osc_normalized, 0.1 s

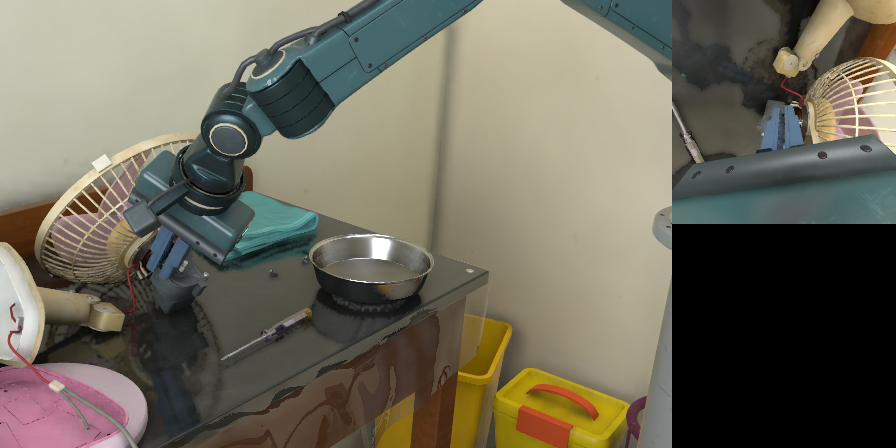R 646 37 72, 37 -44 -82, 83 -24 51, 5. Camera 536 856 426, -8 -93 -35, -100 7 4

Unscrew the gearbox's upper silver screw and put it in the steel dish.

[0.000, 0.000, 0.000, 0.000, 0.000, 0.000, 1.00]
